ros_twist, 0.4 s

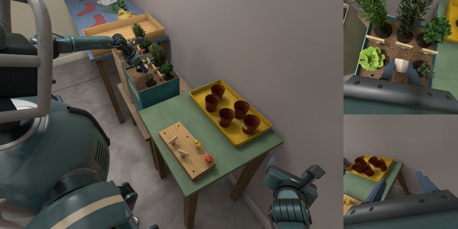R 556 -342 204, 81 30 -50, 34 -94 -2, 82. L 546 473 134, 46 -8 -88, -18 -98 -1, 32. Base. Camera 136 -352 770, 37 54 -75, 79 -61 -5

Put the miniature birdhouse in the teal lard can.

right_twist: {linear: {x: 0.000, y: 0.000, z: 0.000}, angular: {x: 0.00, y: 0.00, z: 0.00}}
right_gripper: {position: 0.082}
left_twist: {linear: {x: -0.001, y: 0.001, z: -0.028}, angular: {x: 0.00, y: 0.00, z: 0.00}}
left_gripper: {position: 0.025}
cmd_vel: {linear: {x: 0.000, y: 0.000}, angular: {z: 0.000}}
